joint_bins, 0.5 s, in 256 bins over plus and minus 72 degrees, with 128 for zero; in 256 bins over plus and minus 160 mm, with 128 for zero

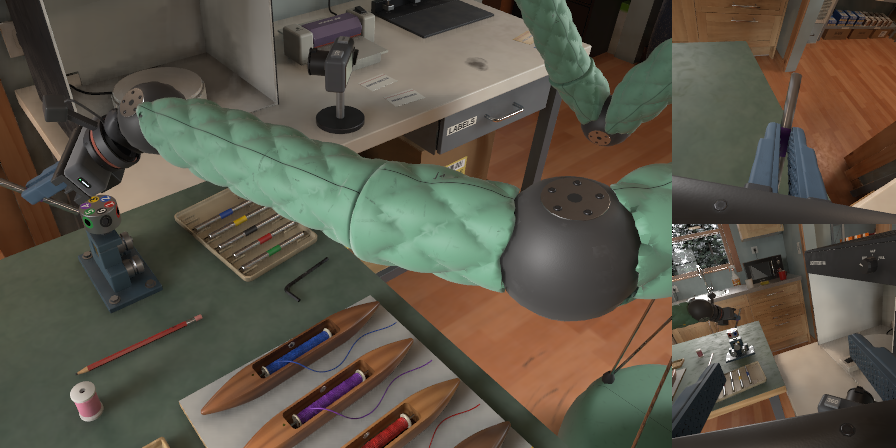R joints 5 30 30 135 -116 62 -11, 641 -461 322, 93 36 -7, 36 -93 2, 110. L joints 82 12 -87 53 -148 46 68, 1193 24 167, 86 0 -51, 4 -100 7, 9. Torso joints 642. Camera 807 681 643, -2 -77 -64, -100 2 0

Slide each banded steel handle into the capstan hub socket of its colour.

128 128 128 128 128 128 128 255 128 129 128 130 127 129 129 0 128
